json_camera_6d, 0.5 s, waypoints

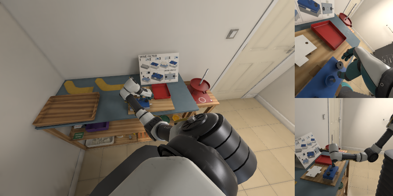R -9 6 813, 0 64 77, 95 -24 20, 46, tips 15 16 124, 23 77 125, 6 78 125, -10 40 66, -21 40 60. Base. Head -41 50. Camera 1539, 0 -64 -77
{"arm": {"position": [-0.009, 0.006, 0.813], "rotation": [-0.318, -0.726, 0.609, 0.948, -0.245, 0.203], "gripper": 0.046, "thumb": [0.015, 0.016, 0.124], "index": [0.023, 0.077, 0.125], "middle": [0.006, 0.078, 0.125], "ring": [-0.010, 0.040, 0.066], "little": [-0.021, 0.040, 0.060]}, "base": [0.000, 0.000, 0.000], "head": [-0.711, 0.868]}

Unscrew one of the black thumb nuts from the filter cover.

{"arm": {"position": [-0.009, 0.020, 0.829], "rotation": [-0.061, -0.763, 0.643, 0.998, -0.048, 0.038], "gripper": 0.046, "thumb": [0.015, 0.017, 0.125], "index": [0.024, 0.078, 0.125], "middle": [0.006, 0.077, 0.125], "ring": [-0.010, 0.040, 0.066], "little": [-0.021, 0.040, 0.060]}, "base": [0.000, 0.000, 0.000], "head": [-0.710, 0.868]}
